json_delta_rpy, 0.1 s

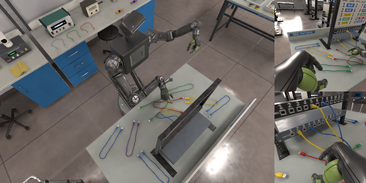R 488 32 80, 53 35 -77, 55 -84 0, 25, tips 15 18 125, 15 74 126, 7 43 74, -10 40 66, -21 39 60. L 333 418 287, -11 -63 -77, -99 16 0, 14, tips 15 -27 124, 15 -67 126, 6 -43 74, -10 -41 66, -22 -40 59. Base. Camera 767 -560 1322, -39 31 -87, 69 72 -6

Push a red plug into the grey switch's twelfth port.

{"right": {"position": {"x": 16.5, "y": 1.8, "z": -8.1}, "rotation": {"roll": 0.1, "pitch": 0.0, "yaw": -2.3}, "grip": 0.17, "thumb": {"thumb_x": 0.0, "thumb_y": 2.9, "thumb_z": 0.0}, "index": {"index_x": 0.0, "index_y": -1.3, "index_z": 0.0}}, "left": {"grip": 0.15}}
